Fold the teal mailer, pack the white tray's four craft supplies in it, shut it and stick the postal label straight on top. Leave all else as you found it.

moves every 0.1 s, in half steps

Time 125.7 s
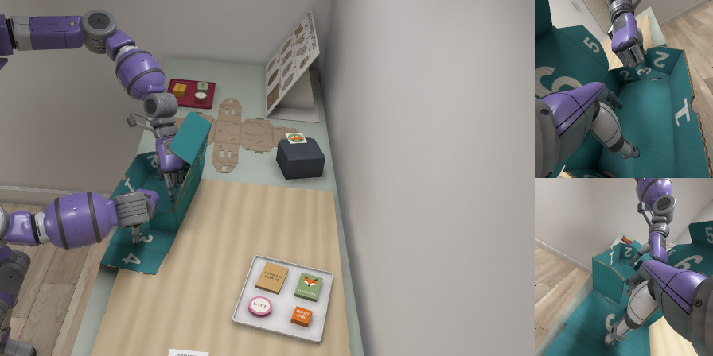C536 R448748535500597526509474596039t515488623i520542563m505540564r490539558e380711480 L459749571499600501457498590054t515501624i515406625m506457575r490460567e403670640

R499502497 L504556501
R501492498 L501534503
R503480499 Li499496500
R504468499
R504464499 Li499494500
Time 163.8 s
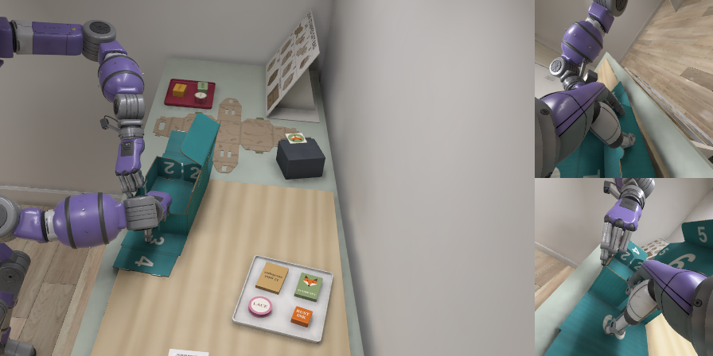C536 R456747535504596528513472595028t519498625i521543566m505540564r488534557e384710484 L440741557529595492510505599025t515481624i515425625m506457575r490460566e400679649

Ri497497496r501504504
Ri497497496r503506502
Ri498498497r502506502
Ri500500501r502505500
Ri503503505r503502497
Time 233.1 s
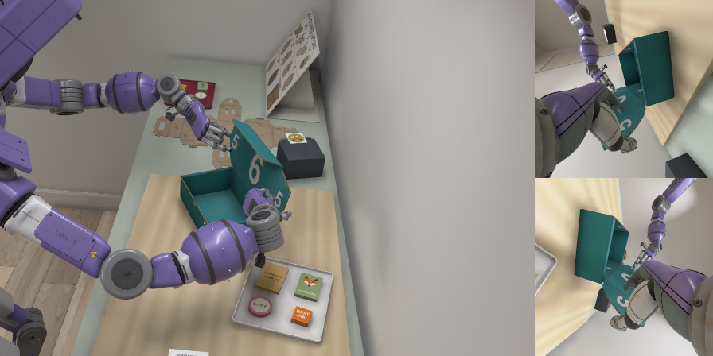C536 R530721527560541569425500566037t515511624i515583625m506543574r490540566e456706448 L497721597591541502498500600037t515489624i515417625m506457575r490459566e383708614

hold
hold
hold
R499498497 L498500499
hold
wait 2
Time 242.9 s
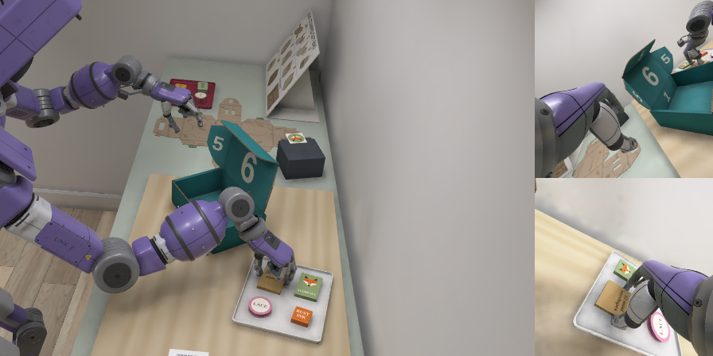C536 R532751499500600500595500469034t515513624i515581625m506544569r490540561e445725472 L469716603542591493411542515037t515489624i515417625m506457574r490460566e363719614

R497496503m500500497r500500497
R487462515500496500500
R476426530500490500500m500500497r500501497
R462412549500484500500e513484506
R446424565500478500500m500500497e511486504
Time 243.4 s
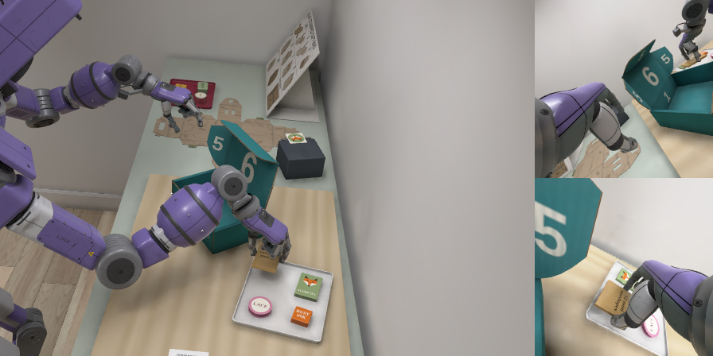C536 R527740505500600500597500475034t515513624i515581625m506544565r490541557e446724474 L469716603542591493411542515037t515489624i515417625m506457574r490460566e363719614

R437440575499474502500m500501498r500501499e506492506
R432452577499472502500e506492506
R426464582499470502500e501496511
R426478582500468500500e500498508
R425498588502464501500e498502506
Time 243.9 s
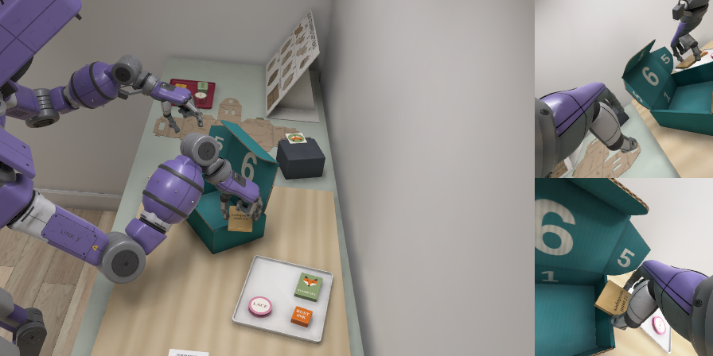C536 R510729525501600500600499500035t515513624i515581625m506545563r490542556e446722476 L469716603542591493411542515037t515489624i515417625m506457574r490460566e363719614

R431512587501464503500e502498501
R437526594499466502500e499498510
R445534596500466500500e504492514
R455540599502468501500e512482514
R461544599501472503500e520474517
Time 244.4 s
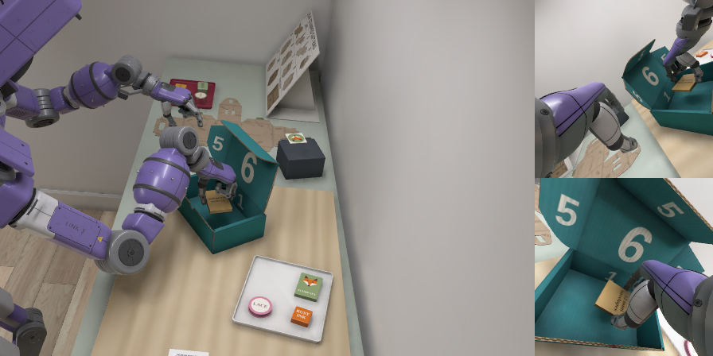C536 R494735548501600499596500530035t515513624i515581625m506545563r490542556e447721478 L469716603542591493411542515037t515489624i515417625m506457574r490460566e363719614

R473556588501476503500e507484525
R481570569502482501500e490506526
R489570541
R496560513502496501500
R502536501
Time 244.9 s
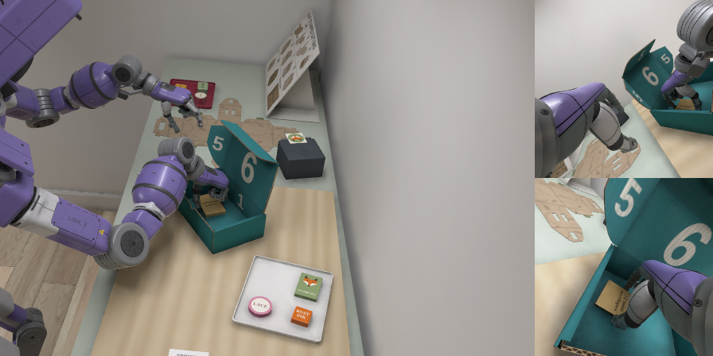C536 R490751563499600500591501542035t515513624i515581625m506545563r490542556e446721482 L469716603542591493411542515037t515489624i515417625m506457574r490460566e363719614

R503514499
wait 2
R500502500t500506500i500494500
R500500500t500499500i501500500
Ri500501500
R502498501t500499500i500502500
R502496501t500499500i500502500
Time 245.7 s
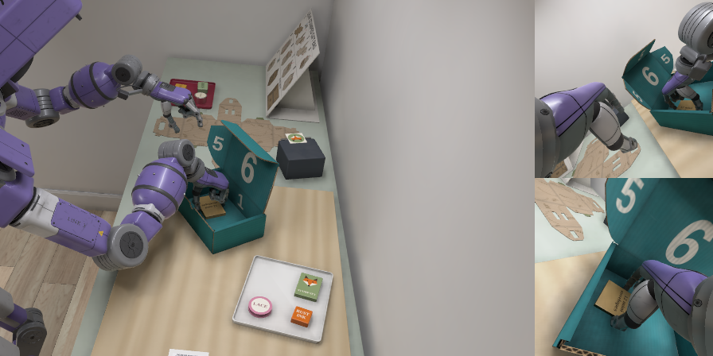C536 R490752563500600500591500542037t515511624i515582625m506545563r490542556e446722482 L469716603542591493411542515037t515489624i515417625m506457574r490460566e363719614

R501490498t500498500i500503500
R503460490t500493500i500508500m500499504r500499504
R509430478500504500500t500488500i500512500m500500506r500499505
R519424452500510500500m500500506r500498506
R529442425500514500500m500500506r500499505
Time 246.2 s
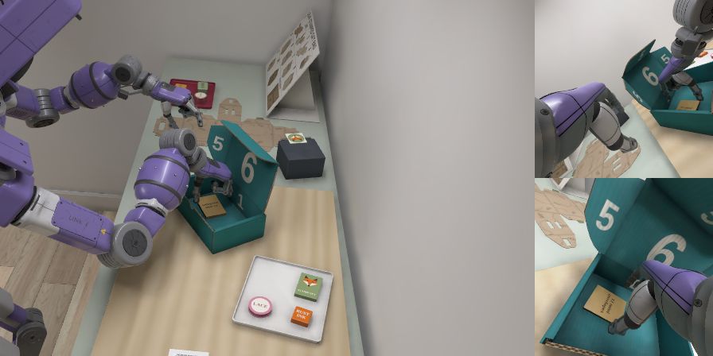C536 R492740558500600500592500540055t515500625i515594625m506544569r490541561e449719480 L469716603542591493411542515037t515489624i515417625m506457574r490460566e363719614

R537456407500518500500m500499505r500500504e520488441
R540466404498520499500r500500503e517488438
R542474404498520499500m500500502e512488441
R545478403499520502500
R549484404499522502500
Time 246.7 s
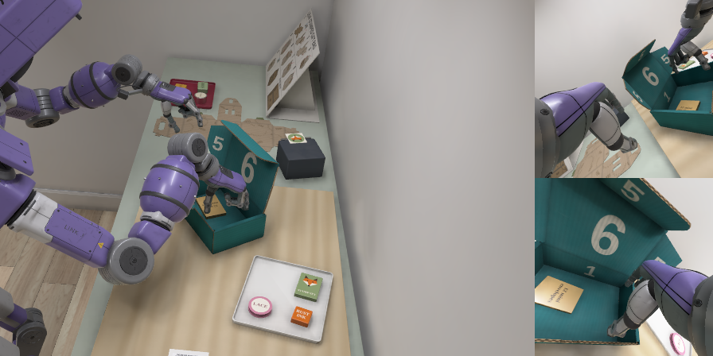C536 R502731534500600500597500524057t515498624i515595625m506543574r490540566e452716465 L469716603542591493411542515037t515489624i515417625m506457574r490460566e363719614

R554488408500522500500
R561492410498524499500
R566498416498524499500
R572504422500524500500
R579508428500524500500
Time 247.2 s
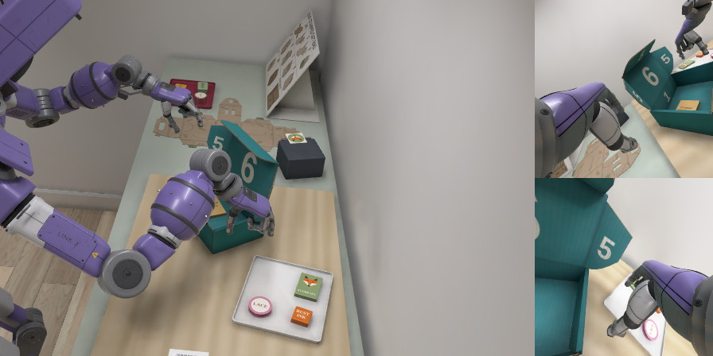C536 R518730512500600500600500503057t515498624i515595625m506543574r490540566e453713455 L469716603542591493411542515037t515489624i515417625m506457574r490460566e363719614

R587510435500524500500e516474495
R592516445499524497500e520470508
R598518455499524497500
R598522461501524498500
R592530466501522498500
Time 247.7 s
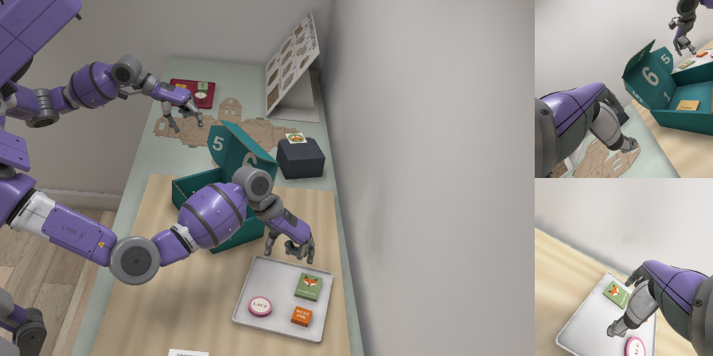C536 R542734497499600500598501482057t515498624i515595625m506544574r490540566e459705459 L469716603542591493411542515037t515489624i515417625m506457574r490460566e363719614

R580538471499520497500
R554544481499512497500
R525542493
R507530498
R502512501
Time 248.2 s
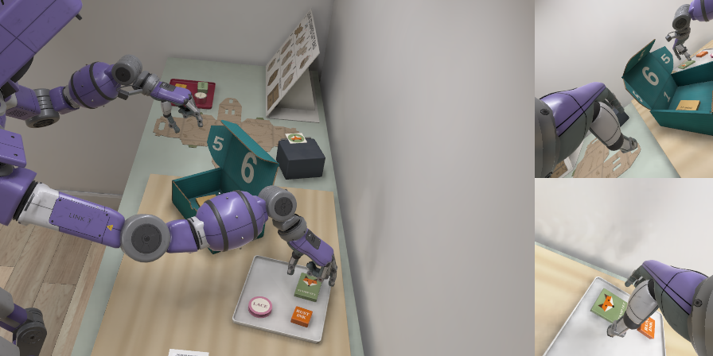C536 R553744493500600500596500473057t515498624i515595625m506544574r490540566e461700467 L469716603542591493411542515037t515489624i515417625m506457574r490460566e363719614

hold
hold
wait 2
R499500502
hold
hold
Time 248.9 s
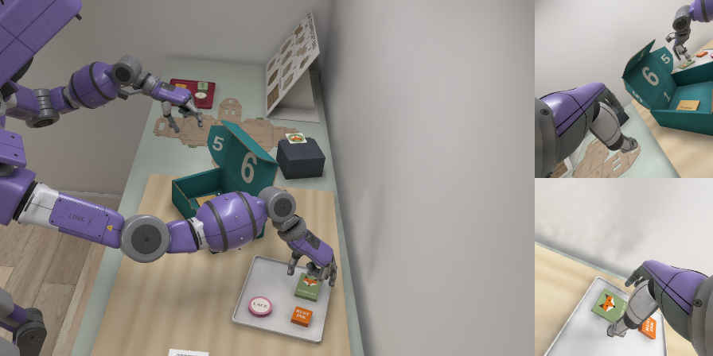C536 R553744493500600500596500473057t515498624i515595625m506544574r490540566e461700468 L469716603542591493411542515037t515489624i515417625m506457574r490460566e363719614

hold
R498522499t500505500i500494500
R498542499t500511500i500489500
R498544499t500511500i500488500
R500528500t500511500i500488500
R500514500t500510500i500489500
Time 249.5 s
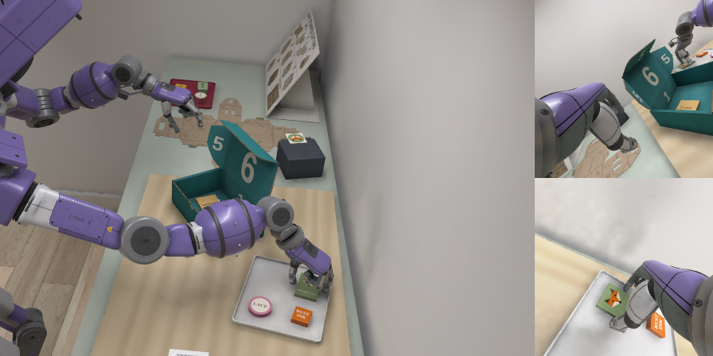C536 R553751493500600500596500473038t515510625i515582625m506544574r490540566e460702469 L469716603542591493411542515037t515489624i515417625m506457574r490460566e363719614

R500506500t500510500i500495500
Rt500499500i500499500
Rt500502499i501495499m500500499r500500499
Rt500507499i501490499m500500497r500500497
Rt500510499i501488499
Rm500500497r500500497
Rt501513499i501487498m500500497r500500497
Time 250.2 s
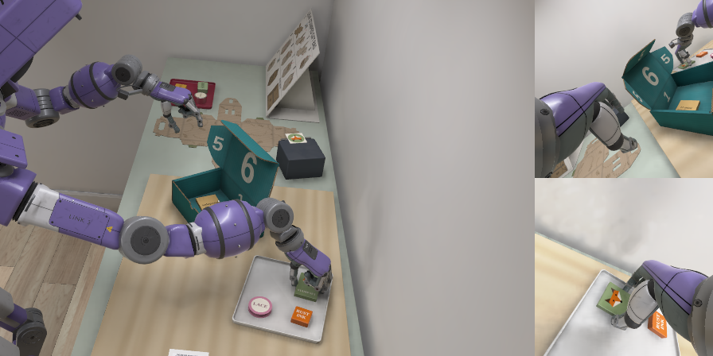C536 R553751493500600500596500473033t515513624i515577625m506544571r490540563e460702469 L469716603542591493411542515037t515489624i515417625m506457574r490460566e363719614

R497496501m500500497r500500497
R478470510499494502500m500500497r500500497
R456442522500486500500
R430440537500480500500m500500497r500501497
R412454548500474500500e478534449
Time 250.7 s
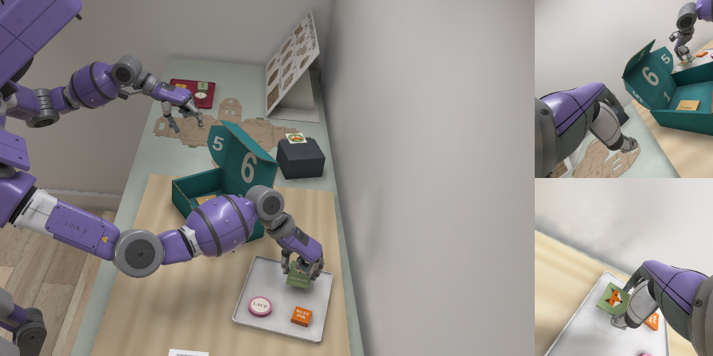C536 R545743497501600500598499481032t515513624i515577625m506544567r490540558e458707462 L469716603542591493411542515037t515489624i515417625m506457574r490460566e363719614

R403464556499474502500m500500497
R408462555499476502500r500501499
R408460561501476503500
R410460562501476503500m500501499r500501499
R410464566499476502500
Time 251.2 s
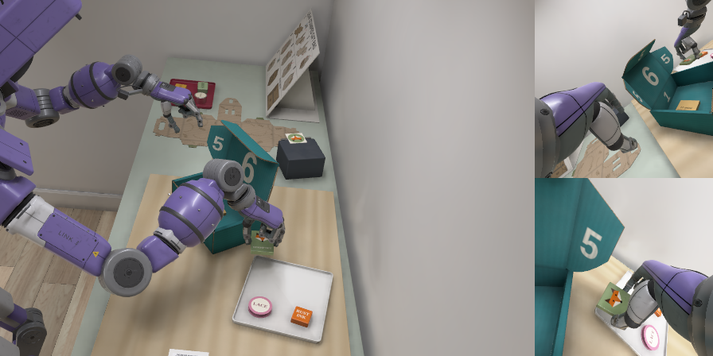C536 R522733512501600500600499502033t515513624i515577625m506544564r490542556e454713456 L469716603542591493411542515037t515489624i515417625m506457574r490460566e363719614

R413468571499476502500
R419478578499474502500e502504528
R428492584499470502500
R455522584499468502500
R478554583502466501500
